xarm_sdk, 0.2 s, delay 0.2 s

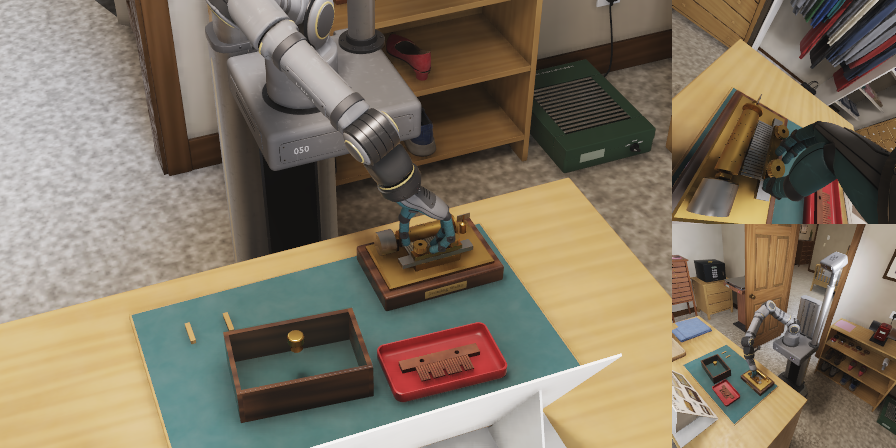R 518 39 97, -6 -16 -98, 40 90 -17, 30, tips 13 18 105, 20 61 105, 5 60 105. Base. Camera 1693 -472 1221, -73 23 -65, 33 94 -3
arm.set_servo_cartesian([517.7, 38.9, 96.9, -170.0, 0.6, 156.1])
arm.set_gripper_position(313)
arm.move_thumb(12.8, 18.4, 104.9)
arm.move_index(20.2, 61.0, 105.3)
arm.move_middle(5.1, 60.2, 105.0)
base.move(0.0, 0.0, 0.0)

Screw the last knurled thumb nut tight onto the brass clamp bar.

arm.set_servo_cartesian([519.3, 37.3, 95.9, -171.4, 0.2, 223.5])
arm.set_gripper_position(311)
arm.move_thumb(12.9, 18.1, 104.9)
arm.move_index(20.3, 59.4, 105.2)
arm.move_middle(5.1, 60.1, 105.0)
base.move(-0.1, 0.0, 0.0)
